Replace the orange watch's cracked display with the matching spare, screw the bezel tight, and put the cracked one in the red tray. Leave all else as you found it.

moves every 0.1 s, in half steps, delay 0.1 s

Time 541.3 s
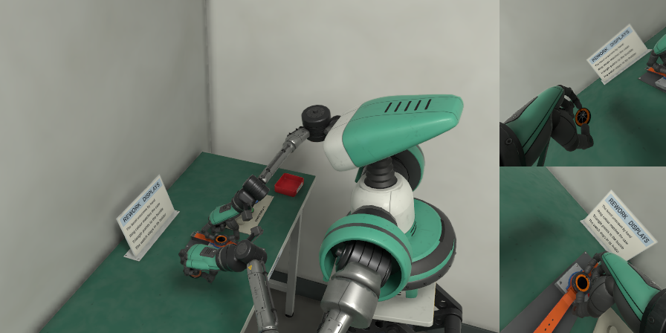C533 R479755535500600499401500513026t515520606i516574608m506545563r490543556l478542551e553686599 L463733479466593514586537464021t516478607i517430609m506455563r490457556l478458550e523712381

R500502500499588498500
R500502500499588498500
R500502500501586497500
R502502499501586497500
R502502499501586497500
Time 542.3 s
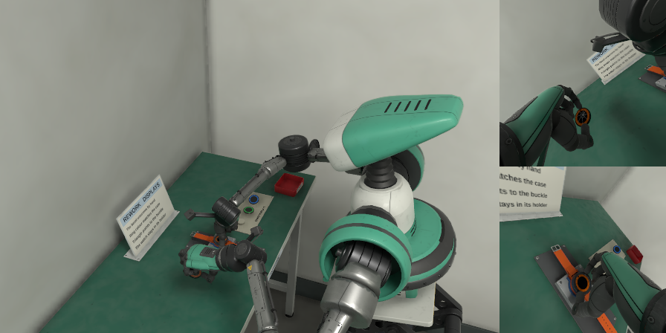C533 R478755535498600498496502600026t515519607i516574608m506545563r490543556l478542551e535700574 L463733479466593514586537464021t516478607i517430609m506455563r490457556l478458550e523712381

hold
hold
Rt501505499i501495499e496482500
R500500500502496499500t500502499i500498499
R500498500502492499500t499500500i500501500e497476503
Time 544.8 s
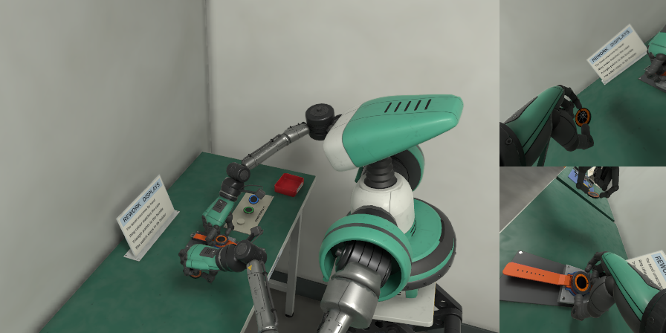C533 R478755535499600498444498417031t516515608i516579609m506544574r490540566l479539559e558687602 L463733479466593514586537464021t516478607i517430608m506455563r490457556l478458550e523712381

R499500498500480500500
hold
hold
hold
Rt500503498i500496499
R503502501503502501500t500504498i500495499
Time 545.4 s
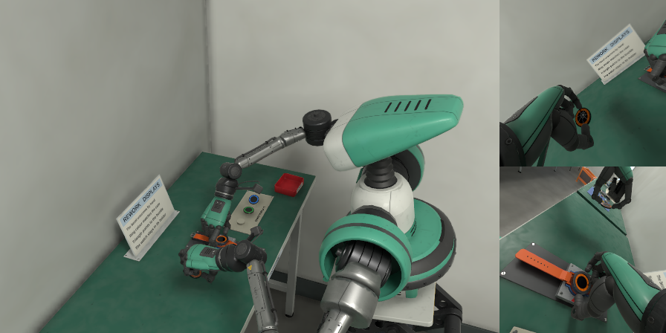C533 R478755535500600498460498408031t516515608i516579609m506544574r490540566l479539560e556690601 L463733479466593514586537464021t516478607i517430608m506455563r490457556l478458550e523712381

R503504501
R502502499502500499500t501505499i500499499
R500500500502506499500t500501500
R500500500500520500500t500502500i500496499r500500499l500500499
R501500502500538500500t500504499i501494499m500500497r500500497l501500497
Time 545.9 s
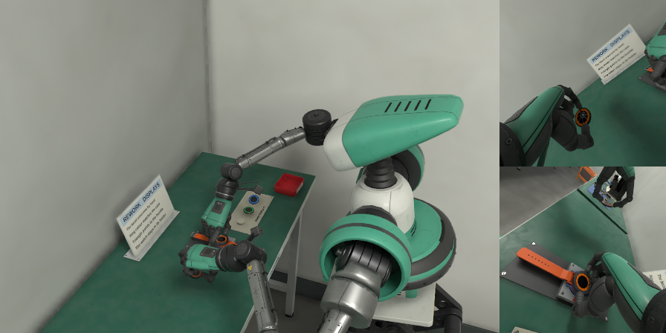C533 R478756535500600500458500409026t516519606i516576607m506544574r490540566l479539560e556690601 L463733479466593514586537464021t516478607i517430608m506455563r490457556l478458550e523712381

R503500501499556498500t500506498i501493498
R503500501499572498500m500500497r500500497l501501497
R504500498499582498500t501505499i501493498m500500497r500500497l501500497
R504500498500588500500m500500497l500500498
R503500497500592500500m500500497r500500497l500500498
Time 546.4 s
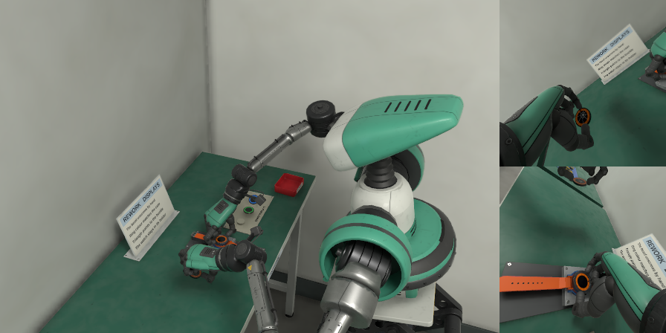C533 R479756535500600500419500442025t515520606i516575607m506544570r491540562l479539556e559682603 L463733479466593514586537464021t516478607i517430608m506455563r490457556l478458550e523712381

R501500497500594500500m500500497l500500498
R501500497499594498500m500500497r499500497l500501498
R501500497499594498500
R500500496502594499500t502506499i501494499m500500497r500501498l500501499
R500500496502594499500
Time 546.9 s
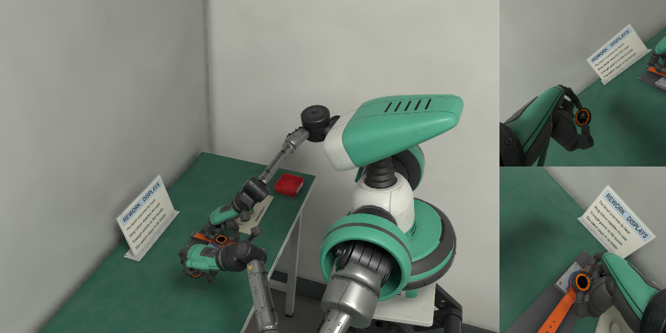C533 R479756535500600498402501520025t515519606i516574607m506544565r490540558l479540553e553687599 L463733479466593514586537464021t516478607i517430608m506455563r490457556l478458550e523712381

R501500497501592497500
R501500497501592497500m500501499r499501499l500501499
R501502497501594497500
R501502497501590497500
R501502497501582497500r500502499
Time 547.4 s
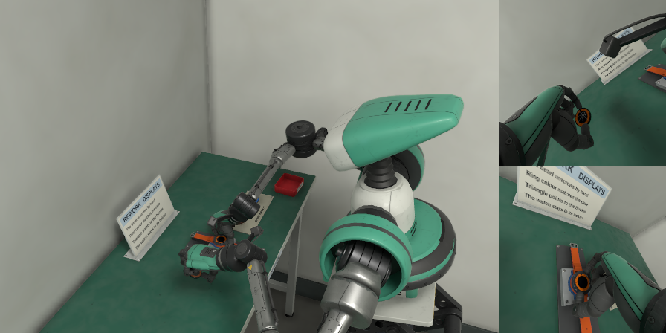C533 R479756535498600498447501585025t515519607i517574607m506545563r490541556l478541551e540694585 L463733479466593514586537464021t516478607i517430608m506455563r490457556l478458550e523712381

R502500499499570498500
R500500500499552498500
R500500500498534496500
hold
R502500499499506498500
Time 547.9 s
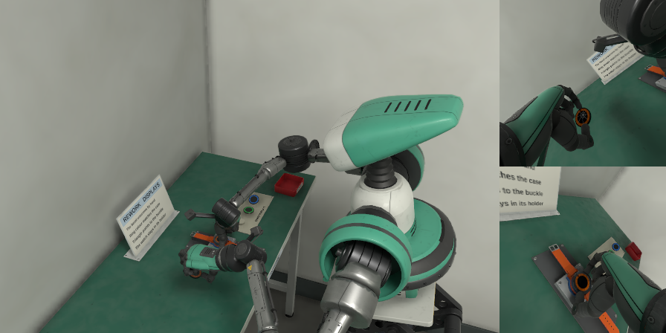C533 R479756535498600498499502600025t516519607i517574607m506545563r490543556l478542551e535700574 L463733479466593514586537464021t516478607i517430608m506455563r490457556l478458550e523712381

hold
hold
R500500500500498500500t501504499i500497500e498490501
R500498500500496500500t500501500i500499500e496484502
R500496500500488500500t499499500i500501500e499482507
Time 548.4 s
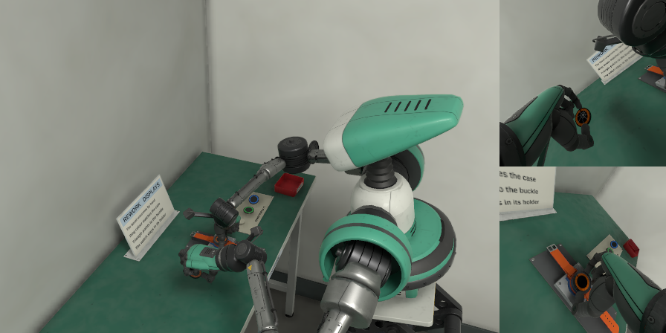C533 R479756535498600498501502600025t516519607i517574607m506545563r490543556l478542551e535700574 L463733479466593514586537464021t516478607i517430608m506455563r490457556l478458550e523712381

R497496499500474500500t498498500
R497496499500454500500t498498501i500502500
R498498501501436502500t500497502i500502500
R500498500501420502500t501498501i500502500e530472552
R501498502501408502500i499502501m500499502r500499502l500499501
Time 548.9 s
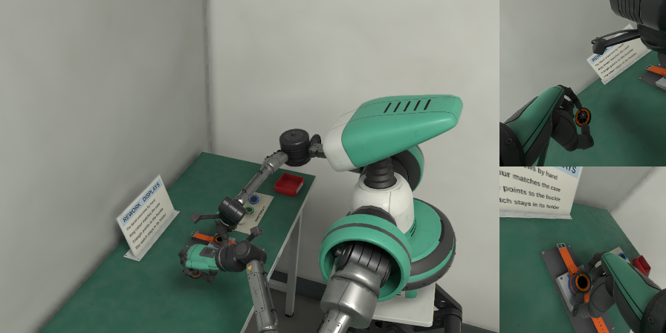C533 R478755535499600498471501596029t514517608i516577607m506545563r490543556l478542551e537695579 L463733479466593514586537464021t516478607i517430608m506455563r490457556l478458550e523712381

R499498503501400502500t501499500m500499506r500498504e550470568
R501500502501398502500m500500507r500499503l501498505
R500500500501396502500m500500506r500499506l501499504e565482568
R500498500500396504500m500500506e566480559
R501498502499398503500r500500504l500500502
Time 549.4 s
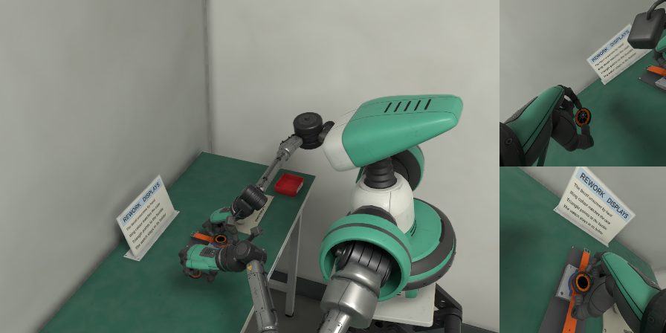C533 R478755535499600499408500539032t516515608i516579608m506544570r490541560l479539555e549689596 L463733479466593514586537464021t516478607i517430608m506455563r490457556l478458550e523712381

R501498502499402503500r500500502
R499500503499408503500m500500501r500500502l500500502e533482523
R496498502499416503500
R496498502499424503500l500500502
R496498502499430503500r500499501
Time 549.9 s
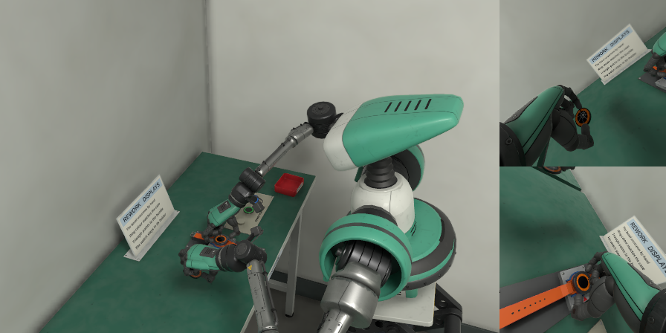C533 R479755535499600499410499457032t516515608i516579608m506544574r490541565l478540558e559684604 L463733479466593514586537464021t516478607i517430608m506455563r490457556l478458550e524712381

R496500502501430502500l501500501
R498500501501430502500
R499500498499440503500
R501500497498456501500
R502500499500478500500
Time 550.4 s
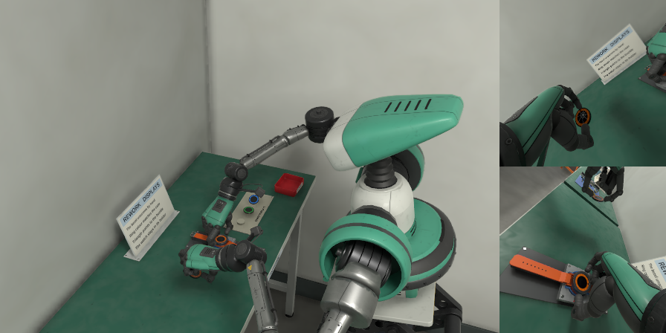C533 R478755535498600498450498413032t516515608i516579608m506544574r490540566l479539559e557689602 L463733479466593514586537464021t516478607i517430608m506455563r490457556l478458550e523712381

R500500500500492500500
hold
hold
Rt500503498i500497499
R500502500502502499500t501504498i501495499
hold
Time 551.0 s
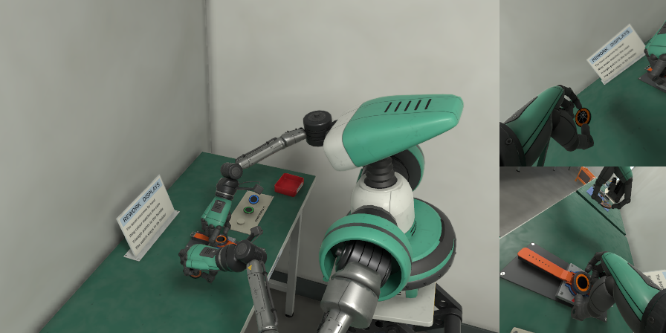C533 R478756535499600498459498409031t516515608i516578608m506544574r490540566l479540559e556691601 L463733479466593514586537464021t516478607i517430608m506455563r490457556l478458550e523712381

R500502500502500499500t500505500
R500500500502502499500t500501500
R500500500502518499500t500503499i501496499m500500499r500501499l500500499
R500500500500536500500t500505498i501494498m500500497r500500497l500500497
R503500501500554500500t500506498
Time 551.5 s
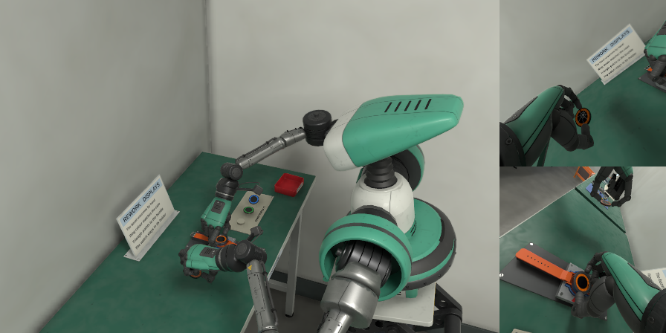C533 R478756535499600500454499411026t516518607i517575608m506544574r490540566l479540559e556690601 L463733479466593514586537464021t516478607i517430608m506455563r490457556l478458550e523712381

R503500501500568500500t500506499i500494499m500500497r500500497
R502502499499580498500m500500497r500500497l501501498
R504502498499588498500t501506499m500500497r500500497l501501498
R502502499499592498500m500500497r500500497l500501498
R501502497499592498500
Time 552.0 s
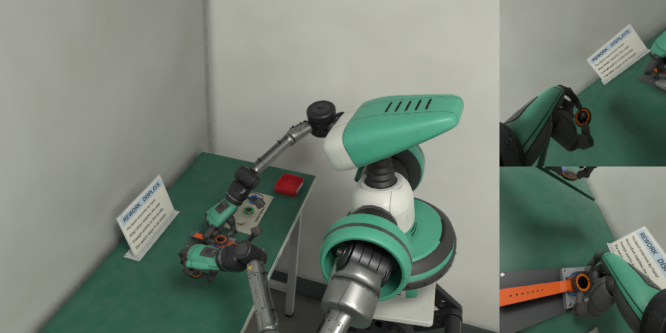C533 R478756535500600500412500453025t515519607i516574607m506544569r490540561l479540555e559683603 L463733479466593514586537464021t516478607i517430608m506455563r490457556l478458550e524712381

R499500498499594498500m500500497r500501497l500500498
R499502498500594500500
R499502498500594500500m500500497l500501498
R501502497499594498500m500501498r499501498l500501498
R502502499499594498500
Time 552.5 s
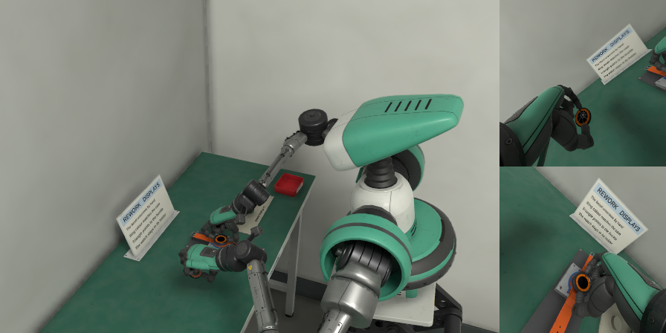C533 R478756535499600498405499532025t516519607i516574607m506544565r490541558l479541552e551689597 L463733479466593514586537464021t516478607i517430608m506455563r490457556l478458550e523712381

R501502497501594497500
R501502497500594496500m500501499r500502499
R502502499498590496500
R502502499498582496500
R502502499500572496500
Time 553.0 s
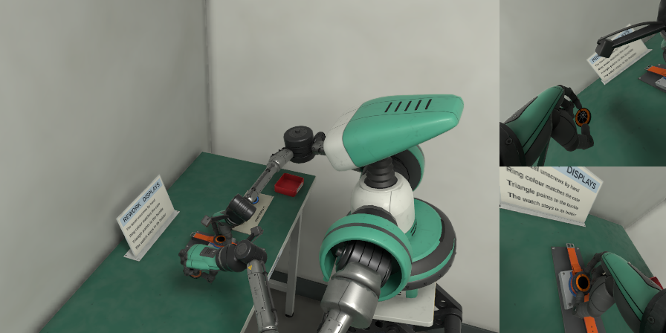C533 R478756535497600498458501591026t515519607i516574607m506545563r490543556l478542551e539697582 L463733479466593514586537464021t516478607i517430608m506455563r490457556l478458550e523712381

R502502499500556496500
R502502499499538498500
R502500499499520498500
hold
hold
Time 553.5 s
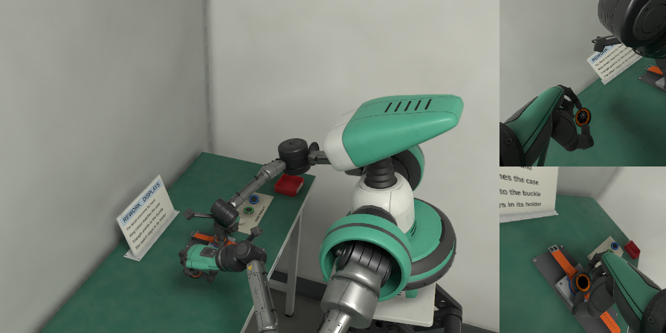C533 R478756535498600499500501600026t516519607i516574607m506545563r490543556l478542551e535701573 L463733479466593514586537464021t516478607i517430608m506455563r490457556l478458550e523712381

Rt502506498e496484502
Rt501503499i500497499
R502498499500496500500t499500500i500500501e498480505
R501496497498484501500t499499500i500501500e500472511
R499496498500466500500t499498501i500502500e505454522
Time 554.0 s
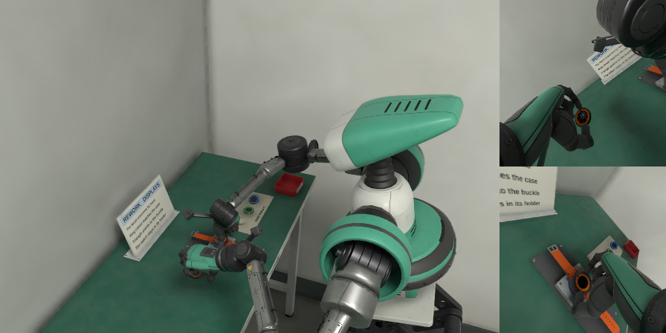C533 R479755535498600499500501600026t516519607i516574607m506545563r490543556l478542551e534698574 L463733479466593514586537464021t516478607i517430608m506455563r490457556l478458550e523712381

R500498500500446500500t500497501e510452530
R500500500501430502500t500497502i500503500
R501500502501414502500t500498501e531468554
R501500502501402502500i499502501m500499502r500499501l500499501
R501498502501398502500m500499505r500500503l500500503
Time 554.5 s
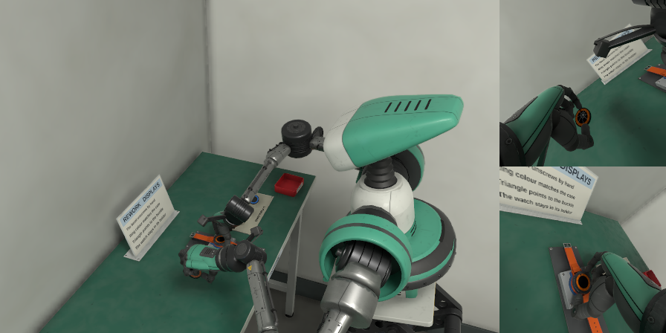C533 R478756534498600499451500587032t516515609i516578608m506545563r490543556l478542551e538688583 L463733479466593515586537464021t516478607i517430608m506455563r490457556l478458550e523712381

R501498502501396502500m500498507r500499503l500499503
R501498502501394502500m500499507r500498507l501497504
R499498503502394504500m500500506r500499504l501498505e568488559
R498498501500398504500m500500504r500500504l500500503 Lt499496498i501507498
R498498501499404503500t500500499r500500502l500501503
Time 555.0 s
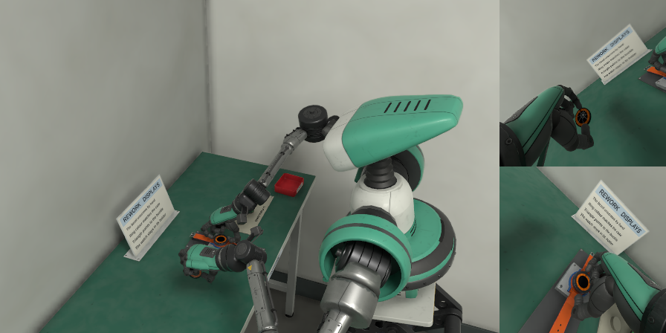C533 R479756535499600499401499513032t516515609i516579609m506543572r490541562l479539556e553685599 L463733479466593514586537464021t516478607i517430608m506455563r490457556l478458550e523712381

R498500501500410500500m500500501r500500502l500500502e524476516
R496498502499420503500r500500502
R494498502499432503500r500500502
R496500502499446503500r500499501
R498500501501458502500
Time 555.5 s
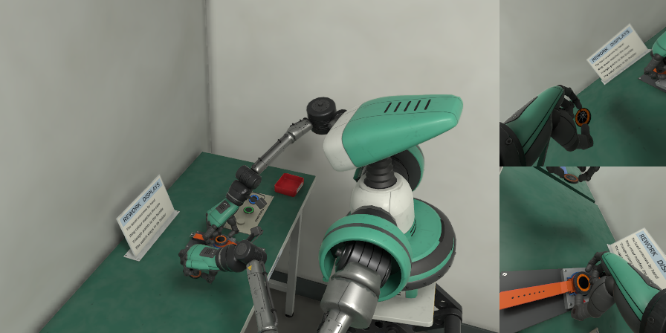C533 R479756535499600499419498441031t516515608i516579609m506544574r490541565l478539559e559680603 L463733479466593514586537464021t516478607i517430609m506455563r490457556l478458550e523712381

R498500501500476500500
R500500500500490500500
hold
hold
Rt500502499i500497499
